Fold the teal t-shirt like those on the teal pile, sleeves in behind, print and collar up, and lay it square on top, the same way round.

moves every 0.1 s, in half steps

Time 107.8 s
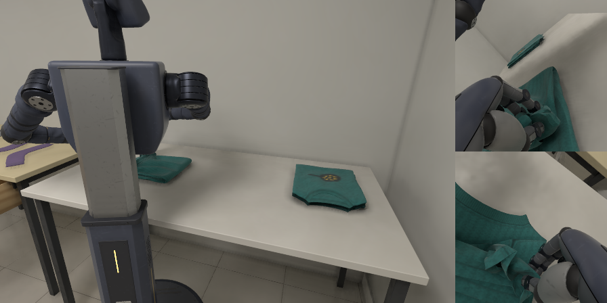C520 R392622585523597488414526545001t514543623i516560625m503559626r487552622l472554609e469555540 L378623538545589490413546519002t520458622i527442626m503442625r487447622l473447610e297568487

R487524504 L489522503500500497500
L494512503
R499504501 L499504501
hold
hold
R497500500t505530484 L497500500t500471485i493520492m501512495
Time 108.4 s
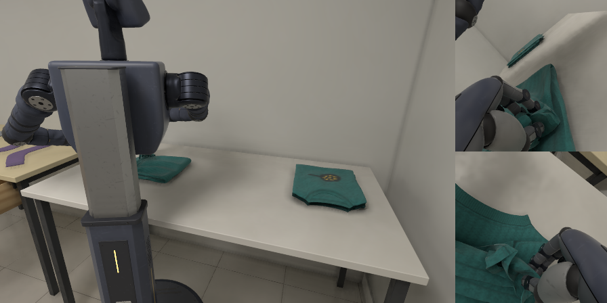C520 R391626585522597488414525545001t514543623i516560625m503559626r487552622l472554609e466556539 L377626539546588491414547519002t520458622i527442626m503442625r487447622l473447610e298570487

R496498501t503518492i504485495m501493497r500503500l500503500 L494498500499500501500t498482492i493513495m501507497r500498500l500497500
R493498501501500501500t501501499i504494498m501498499r500506500l500506500 L493498501500500503500t496499500i493505498m501502499r500495499l500495500
R493498501t500491502i503501500m501502500r500508500 L494498503t496508502i495499500m501498500r500492499l500494500
R493498501500500503500t499489502i502503500m501503500r500507500l500506500 L496498501500500503500t497510501i498496499m501496499r500492500l500494499
R494498503500500503500t499490501m501503499l500505500 L496496501500500503500t497508501r500496500l500494500
